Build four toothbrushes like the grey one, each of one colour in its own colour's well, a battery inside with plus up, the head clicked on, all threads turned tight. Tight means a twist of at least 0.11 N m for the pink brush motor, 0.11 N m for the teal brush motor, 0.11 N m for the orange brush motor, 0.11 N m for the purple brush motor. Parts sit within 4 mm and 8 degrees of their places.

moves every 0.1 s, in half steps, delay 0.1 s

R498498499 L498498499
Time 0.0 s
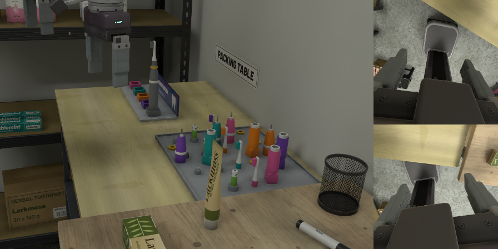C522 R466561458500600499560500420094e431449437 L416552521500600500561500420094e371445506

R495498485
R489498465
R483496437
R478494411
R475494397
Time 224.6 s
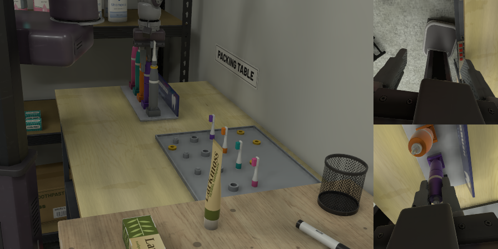C522 R476597597499600500599501510023e466474578 L368552599500600500600500497094e351445554

R502498497500612500500
R500498496500612500500
R500498496498612499500
R500498496498612499500
R499498494498612499500
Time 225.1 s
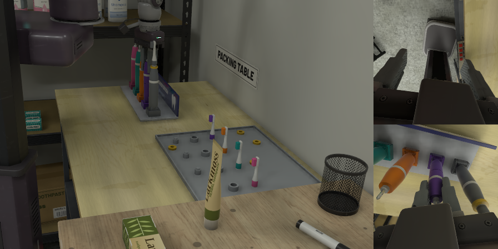C522 R476597597499600501559501419023e466474578 L368552599500600500600500497094e351445554

R499498494498612499500
R499498494497612501500
R499498494497612501500
R499498494497612501500
R496498495499612502500
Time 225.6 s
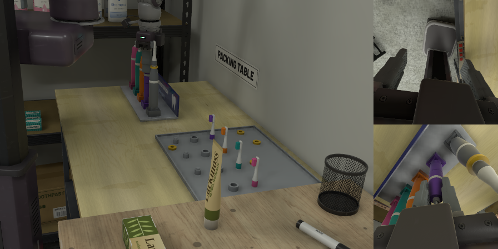C522 R476597597500600501469501405023e466474578 L368552599500600500600500497094e351445554

R498498496499612502500
R498498496499612502500
R497498498499614502500
R497498498500612500500
R497498498500586500500
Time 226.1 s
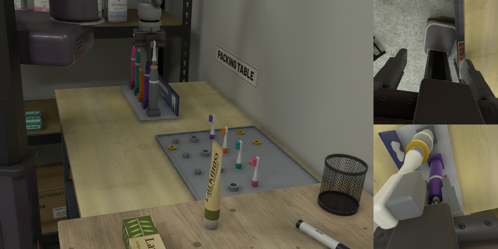C522 R476597597500600500401500489023e466474578 L368552599500600500600500497094e351445554

R497498498499544502500
hold
hold
hold
R498496496500500500515
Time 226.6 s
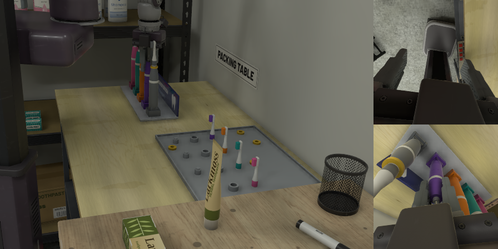C522 R476598597500600500404500528023e466474579 L368552599500600500600500497094e351445554

hold
hold
hold
hold
hold
R498498499
